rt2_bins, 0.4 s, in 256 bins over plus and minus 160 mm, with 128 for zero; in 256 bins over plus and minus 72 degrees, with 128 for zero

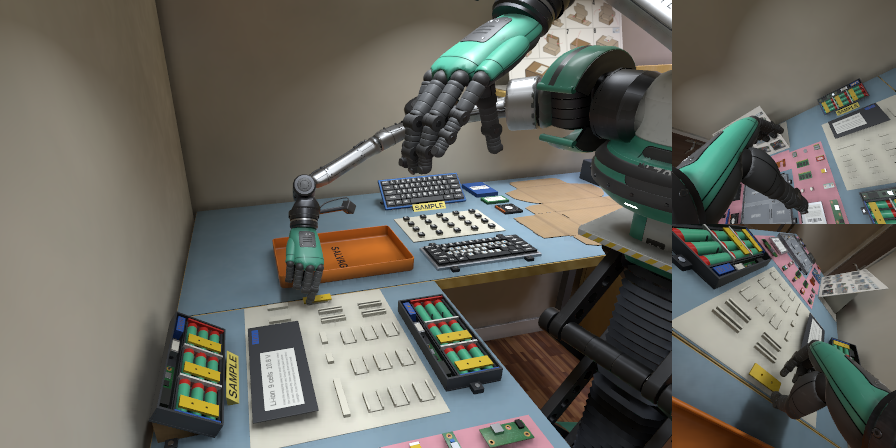R 565 -370 26, 17 -3 -98, 23 97 1, 14, tips 15 26 124, 15 68 126, 7 43 74, -10 40 66, -21 39 59. L 519 -10 408, 0 0 -100, -100 0 0, 96, tips 15 12 123, 21 -106 124, 4 -106 125, -13 -107 122, -28 -104 102. Base. Camera 833 347 531, -39 -82 -41, -90 44 -3

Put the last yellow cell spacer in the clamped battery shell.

0 128 128 121 128 128 128 218 128 128 128 128 128 128 128 128 128 128 128 128 128 128 128 128 128 128 128 128 128 0 128 128 128 128 128 128 128 128 128 128 128 128 128 128 128 128 128 128
